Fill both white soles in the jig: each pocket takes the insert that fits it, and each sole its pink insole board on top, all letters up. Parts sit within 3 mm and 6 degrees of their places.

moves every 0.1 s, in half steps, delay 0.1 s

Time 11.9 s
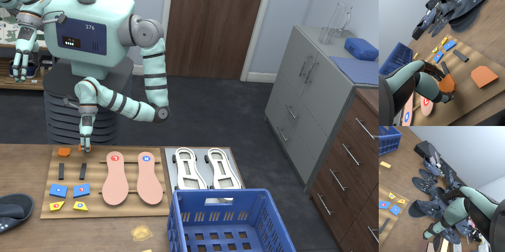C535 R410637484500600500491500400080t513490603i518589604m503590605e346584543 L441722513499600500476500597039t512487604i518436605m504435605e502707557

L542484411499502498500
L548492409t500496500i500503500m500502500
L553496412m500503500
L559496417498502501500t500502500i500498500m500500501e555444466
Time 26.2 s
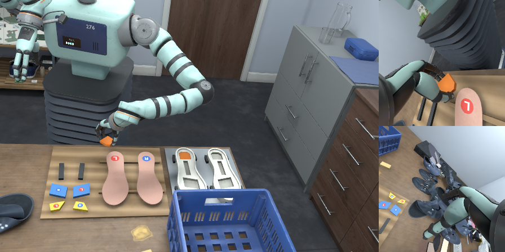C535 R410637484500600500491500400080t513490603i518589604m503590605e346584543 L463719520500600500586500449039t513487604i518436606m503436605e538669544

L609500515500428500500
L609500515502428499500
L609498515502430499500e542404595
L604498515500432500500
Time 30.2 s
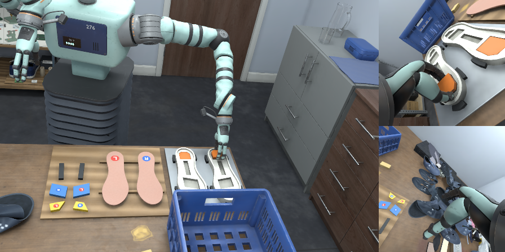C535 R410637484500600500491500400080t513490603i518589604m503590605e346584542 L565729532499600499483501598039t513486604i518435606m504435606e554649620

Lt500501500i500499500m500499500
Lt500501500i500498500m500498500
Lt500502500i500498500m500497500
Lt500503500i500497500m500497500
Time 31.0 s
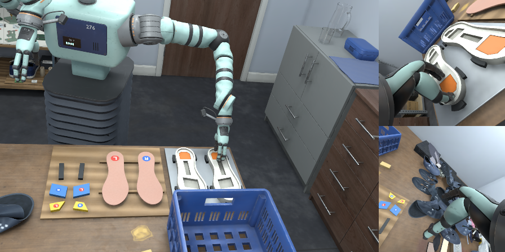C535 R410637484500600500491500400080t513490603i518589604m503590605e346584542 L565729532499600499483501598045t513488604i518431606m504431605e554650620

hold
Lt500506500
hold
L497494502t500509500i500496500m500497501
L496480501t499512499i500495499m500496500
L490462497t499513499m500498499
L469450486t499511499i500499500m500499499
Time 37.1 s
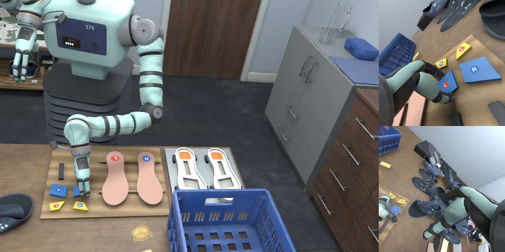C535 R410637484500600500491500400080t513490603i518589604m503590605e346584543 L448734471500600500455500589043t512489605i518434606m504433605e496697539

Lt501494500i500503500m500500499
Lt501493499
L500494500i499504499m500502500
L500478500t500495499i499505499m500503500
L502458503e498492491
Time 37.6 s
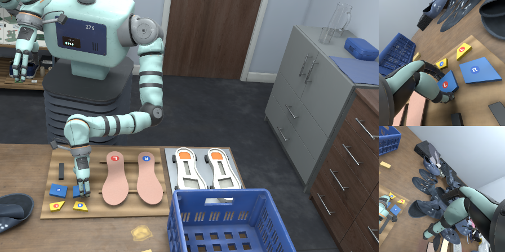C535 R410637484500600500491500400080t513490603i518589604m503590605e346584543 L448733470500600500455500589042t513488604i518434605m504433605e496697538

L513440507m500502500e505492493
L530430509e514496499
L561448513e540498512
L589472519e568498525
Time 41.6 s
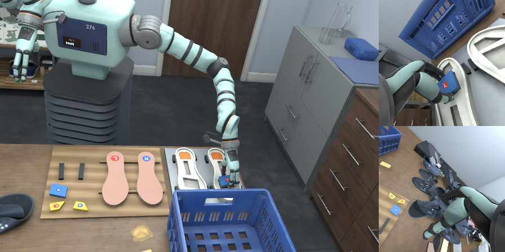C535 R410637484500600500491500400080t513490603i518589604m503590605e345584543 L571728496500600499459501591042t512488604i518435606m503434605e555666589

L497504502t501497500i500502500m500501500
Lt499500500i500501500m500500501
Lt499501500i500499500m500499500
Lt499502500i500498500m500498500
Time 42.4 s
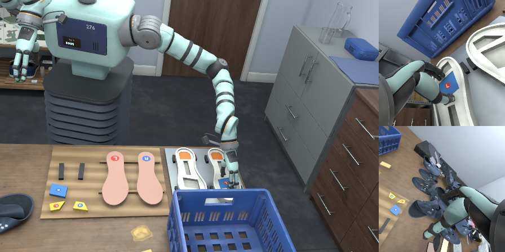C535 R410637484500600500491500400080t513490603i518589604m503590605e346584543 L571729496501600499459501591049t512492604i519431606m503430605e555667589

hold
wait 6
L496476501t501502500i500496500m500497500
L487456500
L459448494500504500500i499497500m500499500
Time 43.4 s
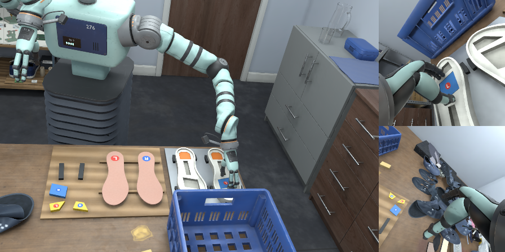C535 R410637484500600500491500400080t513490603i518589604m503590605e346584543 L570728496501600499459501591051t512492604i519430606m503428605e555666589

L429452488500508500500
L408468484500510500500
L395488481500512500500
L390496480500514500500
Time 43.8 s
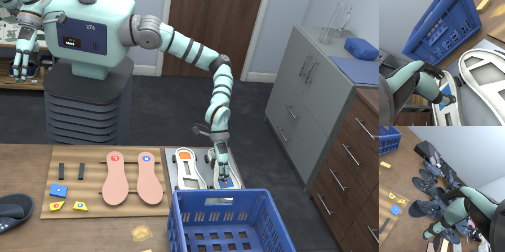C535 R410637484500600500491500400080t513490603i518589604m503590605e345584543 L557719493501600499463501593055t512494604i518427606m503427605e556663588

L390496480501514502500
L391496482501512502500
L390496480500512503500
L390496480498512501500
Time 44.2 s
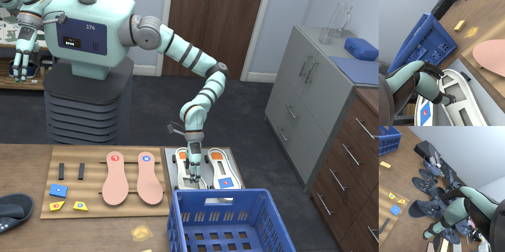C535 R410637484500600500491500400080t513490603i518589604m503590605e346584543 L533719488501600500472500596055t512494604i518427606m503427605e553669580

L390496480500512500500
L390496480500514500500
L391496482501514502500
L391496482500512503500
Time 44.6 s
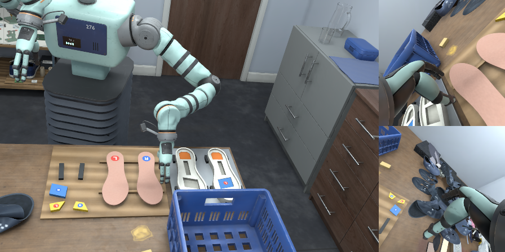C535 R410637484500600500491500400080t513490603i518589604m503590605e346584543 L509719483501600500482501598055t512494604i518427606m503427605e546678568

L390496480498512501500
L390496480500512500500
L390496480501512502500
L390496480498512501500
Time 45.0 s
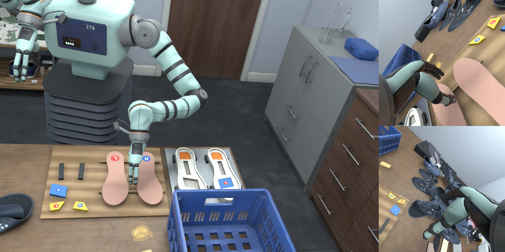C535 R410637484500600500491500400080t513490603i518589604m503590605e346584543 L488719479501600500489500599055t512494604i518427606m503427605e534686555

L391496482498512501500
L391496482500514500500
L391496482500514500500
L393496481498512501500
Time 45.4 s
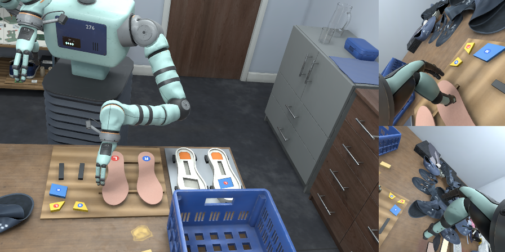C535 R410637484500600500491500400080t513490603i518589604m503590605e346584543 L461719474501600500500500600055t512494604i518427606m503427605e518691543

L393496481500512503500
L399504483498512501500
L413512487498510501500
L445524492
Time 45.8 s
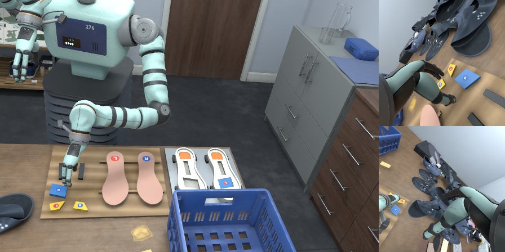C535 R410637484500600500491500400080t513490603i518589604m503590605e346584543 L438720469501600500509500600055t512494604i518427606m503427605e500691534

L476534496498502501500
L494532499
L501524502e503500500
L502512503
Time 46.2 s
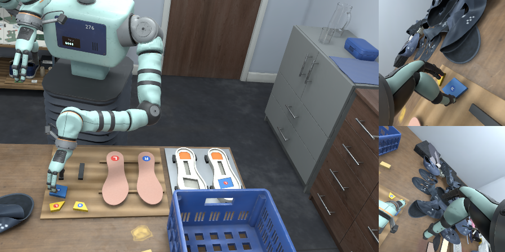C535 R410637484500600500491500400080t513490603i518589604m503590605e346584543 L430727467501600500512500599055t512494604i518427606m503427605e494692533

hold
hold
hold
hold
hold
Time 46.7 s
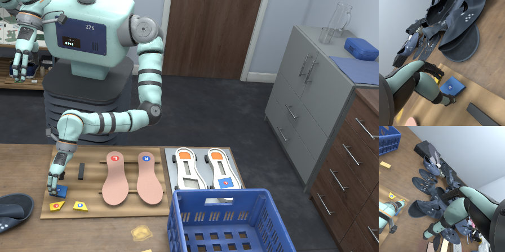C535 R410637484500600500491500400080t513490603i518589604m503590605e346584543 L430729468500600500512500599055t512494604i518427606m503427605e495692533

L501498502
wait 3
L501508502
L501518502
L500522503
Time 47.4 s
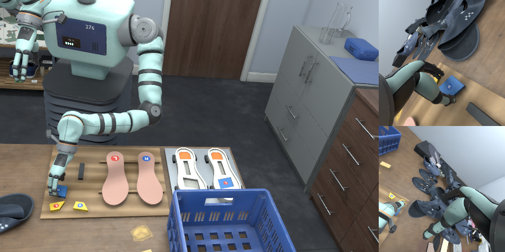C535 R410637484500600500491500400080t513490603i518589604m503590605e346584543 L430730468500600500512500599055t512494604i518427606m503427605e495692533

L500518503
L500510503
hold
hold
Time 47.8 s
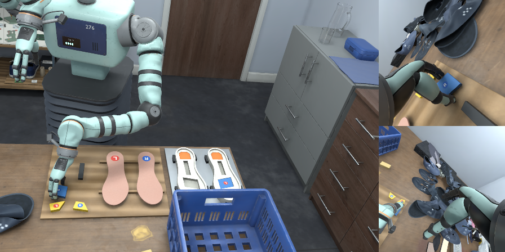C535 R410637484500600500491500400080t513490603i518589604m503590605e346584543 L430734468500600500512500599055t512494604i518427606m503427605e494693534

Lt500497500i500501500m500503500
Lt500495500i500507500m500508500
Lt500495500i500510500m500505500
Lt500495500i500505500m500505500
Lt500496500i500504500m500505500
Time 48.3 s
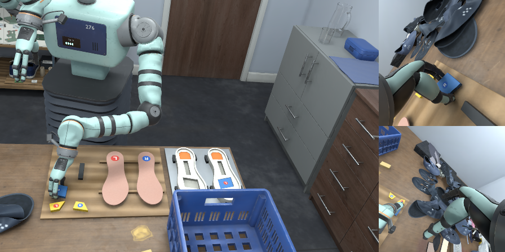C535 R410637484500600500491500400080t513490603i518589604m503590605e346584543 L430734468500600500512500599045t513490604i518433606m503432605e494693534

Lt500498500m500501500
Lt500495500i500505499m500501499
hold
L500494503t501494499i500505499m500502499
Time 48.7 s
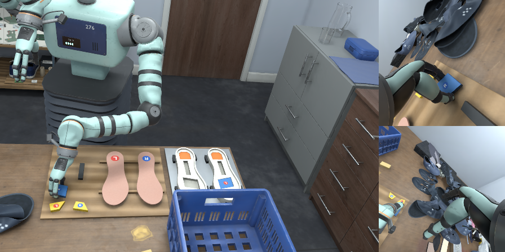C535 R410637484500600500491500400080t513490603i518589604m503590605e346584543 L430734468500600500512500599042t512489605i518435606m503434605e494693534

L500478503m500502500
L501458502
L515440503t500494500
L532430508
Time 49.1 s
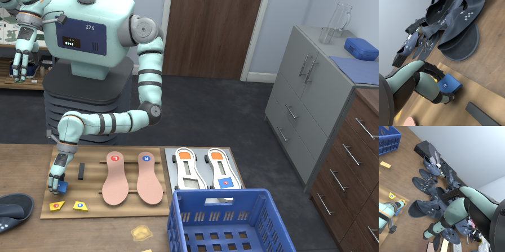C535 R410637484500600500491500400080t513490603i518589604m503590605e346584543 L430728468500600500512500599042t513489604i518436605m503435605e495693533

L560448514e551488503
L585472520503498500500
L599486521
L604494522500498500500
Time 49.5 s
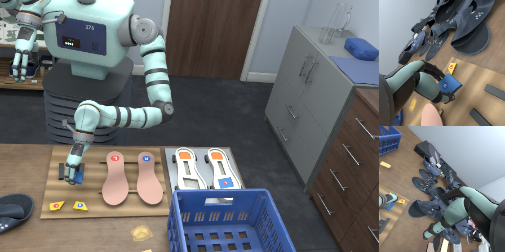C535 R410637484500600500491500400080t513490603i518589604m503590605e346584543 L445719471500600500511500599042t513489605i518436605m503435605e506691535

L605498524
L603498523502498499500
L603498523502496499500
L603498523
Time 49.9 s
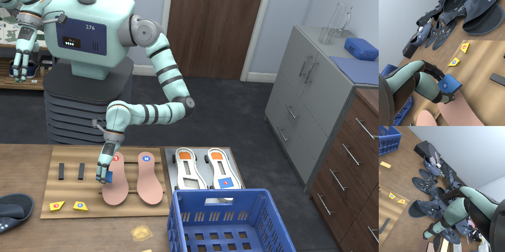C535 R410637484500600500491500400080t513490603i518589604m503590605e346584543 L468719476499600500510500600042t512489605i518436605m503435605e524689546

L601498522
L601496522502498499500
L603496523
L601496524499498498500
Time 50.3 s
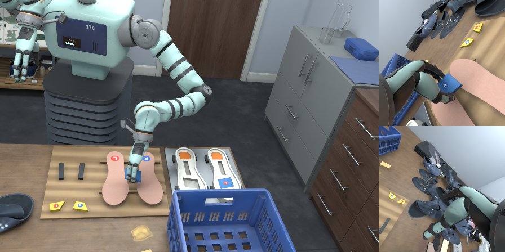C535 R410637484500600500491500400080t513490603i518589604m503590605e346584543 L491719480500600500509500600042t512489605i518436605m503435605e540682558

L600496523499498498500
L600498523500498500500
L601498522500496500500
L601496522
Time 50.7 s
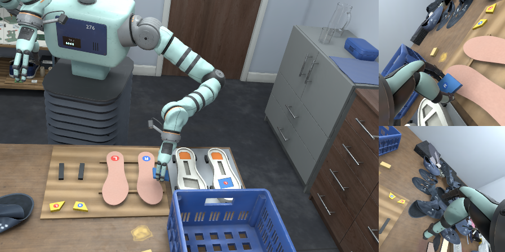C535 R410637484500600500491500400080t513490603i518589604m503590605e346584543 L514719485499600500507500600042t512489605i518436605m503435605e551671572

L600498523
L593502521500498497500
L569516517
L543530512500498500500
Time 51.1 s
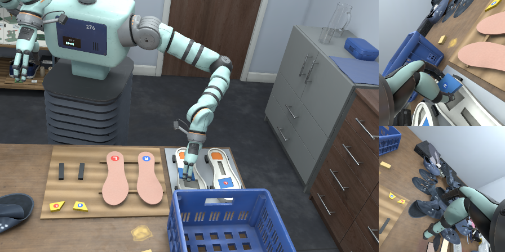C535 R410637484500600500491500400080t513490603i518589604m503590605e346584543 L535720489500600500506500600042t512489605i518436605m503435605e556661581

L521530507
L505524503
L500512503
hold
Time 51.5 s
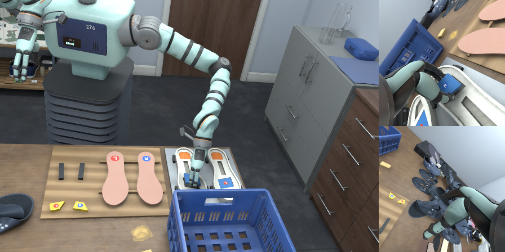C535 R410637484500600500491500400080t513490603i518589604m503590605e345584543 L539727490500600500505500600042t512489605i518436605m503435605e556663583

hold
hold
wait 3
L496496501
hold
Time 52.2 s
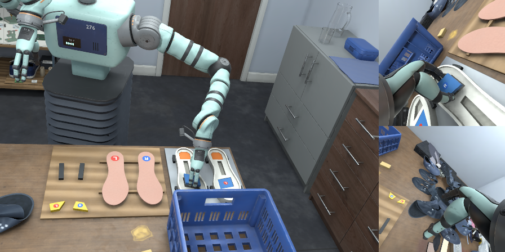C535 R410637484500600500491500400080t513490603i518589604m503590605e346584543 L539727490500600500505500600042t512489605i518436605m503435605e556663583

L497496502
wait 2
L498502501502500499500
L500506500
L500506500500500497500
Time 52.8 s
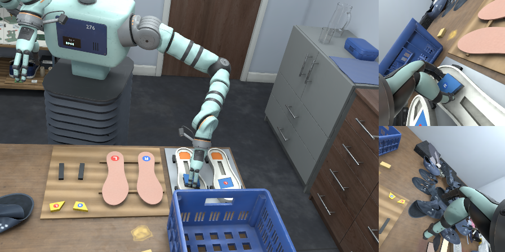C535 R410637484500600500491500400080t513490603i518589604m503590605e346584543 L539727490500600500505500600042t512489605i518436605m503435605e555664583

L498506501t501495500i500503500m500501500
Lt500498500i500501500
Lt500501500i500499500m500499500
Lt500501500
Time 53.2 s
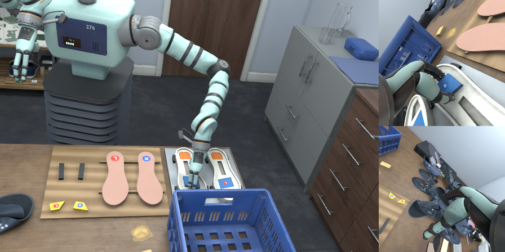C535 R410637484500600500491500400080t513490603i518589604m503590605e346584543 L539729490501600501505499600042t513490605i518435605m503435605e555665582

Lt500502500i500498500m500498500
Lt500502500i500497500m500497500
Lt500503500i500497500m500497500
Lt500501500i500497500
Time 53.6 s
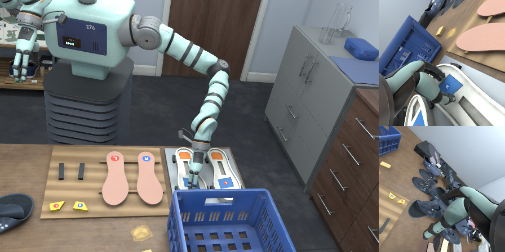C535 R410637484500600500491500400080t513490603i518589604m503590605e346584543 L539729490501600501505499600047t512492605i518433605m503432605e555665582

Li500497500
Lm500499500
hold
Lm500499500
Lm500499500
L498494501t500498500
L496480501t500497500i500502500m500501500
L492462499500502500500t501495500i500504500m500502500
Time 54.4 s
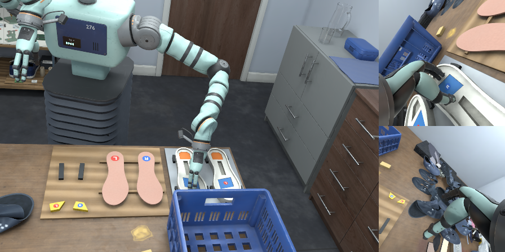C535 R410637484500600500491500400080t513490603i518589604m503590605e346584543 L539729490501600501505499600049t512492605i518430605m503430605e555665582

L470450491500512500500t501495500i500504500
L445450479500522500500t500501500i500499500m500499500
L424466471500532500500t500502500m500499500
L411486466500538503500
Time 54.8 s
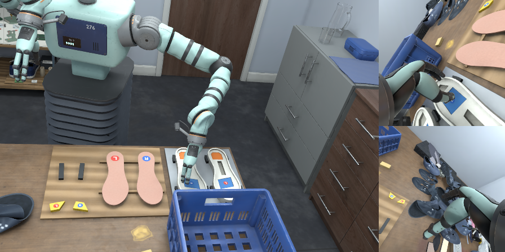C535 R410637484500600500491500400080t513490603i518589604m503590605e346584543 L530720486502600501517499599045t513489605i518433605m503431605e556660579

L406494462500540503500
L405496463500540500500
L403496465500540500500
L405496463498540501500
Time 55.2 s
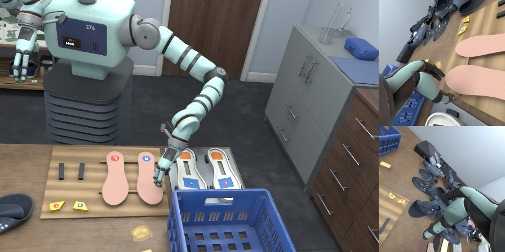C535 R410637484500600500491500400080t513490603i518589604m503590605e346584543 L510719478501600501546499589047t513490605i518431605m503431605e551666566

L405494463498540501500
L405494463501540502500e444534429
L405496463501540502500
L405496463498538501500
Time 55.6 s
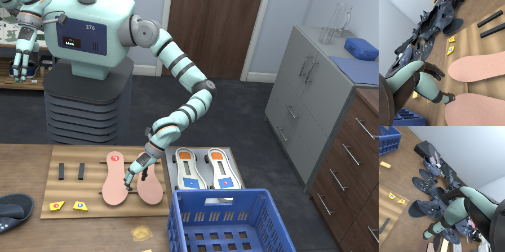C535 R410637484500600500491500400080t513490603i518589604m503590605e346584543 L489719469501600501571499571047t513490605i518431605m503431605e541673551

L405496463498538501500
L405496463498540501500
L405496463497540500500
L407496464497538500500
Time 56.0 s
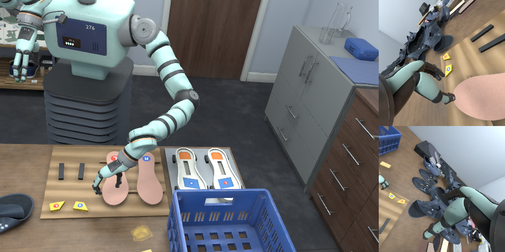C535 R410637484500600500491500400080t513490603i518589604m503590605e346584543 L468719460500600501589500546047t513490605i518431605m503431605e526676535

L417504469500534500500
L432516475500528500500
L458524485497516500500
L482530496497506500500
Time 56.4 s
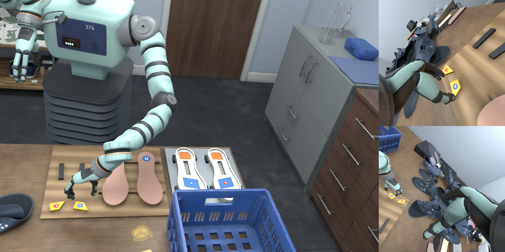C535 R410637484500600500491500400080t513490603i518589604m503590605e346584543 L452722453500600501597500524047t513490605i518431605m503431605e506675523

L496528501
L500520503
L501510504
L500502503
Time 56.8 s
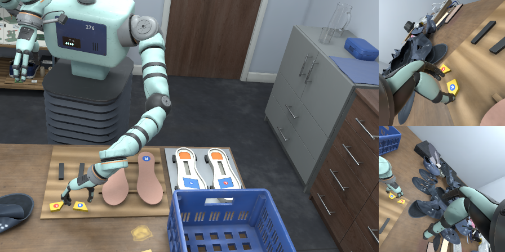C535 R410637484500600500491500400080t513490603i518589604m503590605e346584543 L451728453500600500597500523047t513490605i518431605m503431605e501677523

L498496501500500500500
hold
L500496503
hold
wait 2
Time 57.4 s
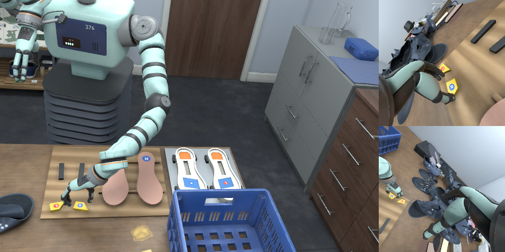C535 R410637484500600500491500400080t513490603i518589604m503590605e346584543 L450729453500600500597500523047t513490605i518431605m503431605e501677523

hold
L501496504
hold
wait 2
L501508502
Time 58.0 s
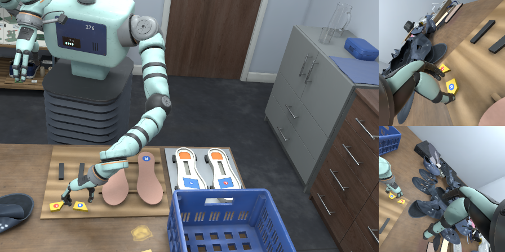C535 R410637484500600500491500400080t513490603i518589604m503590605e346584543 L451728453500600500597500523047t513490605i518431605m503431605e502677523

L500520500500502500500
L498522501
L498518504t500497500i500503500m500503500
L500510503t500495500i500505500m500505500
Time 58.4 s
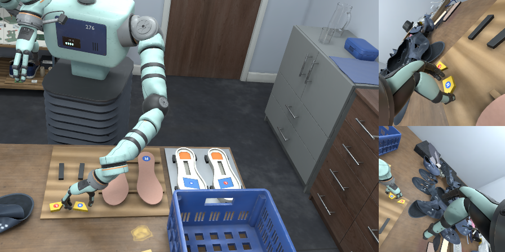C535 R410637484500600500491500400080t513490603i518589604m503590605e346584543 L451732453500600500598500522047t513490605i518431605m503431605e499678523

Li500505500m500505500
Lt500495500i500505500m500505500
Lt500496500i500505500m500505500
Lt500496500i500504500m500504500
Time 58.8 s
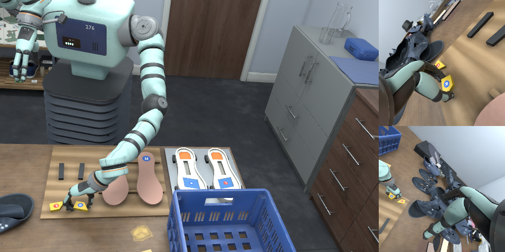C535 R410637484500600500491500400080t513490603i518589604m503590605e346584543 L451734453500600500598500522036t513485605i518437605m503437605e499678523

Lt500498500i500501500m500500499
Lt500495499i500503500m500500499
L498492504i500503499
L498478504t500494499i500505499m500502500
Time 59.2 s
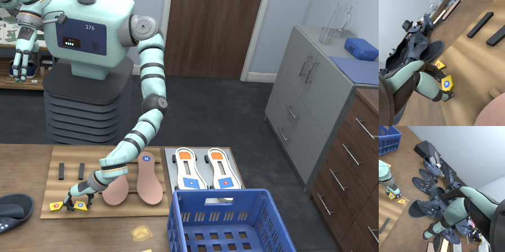C535 R410637484500600500491500400080t513490603i518589604m503590605e346584543 L451734453500600500598500522033t513484605i518438606m503439604e499678523

L502460503500498500500
L514438504500488500500t501494499i499505499
L529428510500472500500
L556448519500442500500
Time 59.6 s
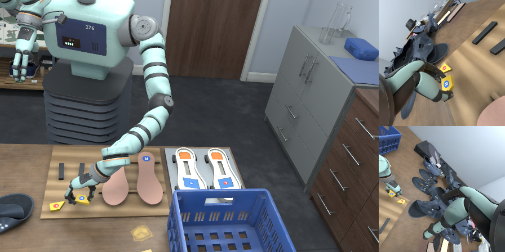C535 R410637484500600500491500400080t513490603i518589604m503590605e346584543 L453724453500600500596500528032t512483604i518438605m503440605e504677523

L582472527500418500500
L595486529498408501500
L595494529500404503500e575504566
L595498529501402502500e552510559
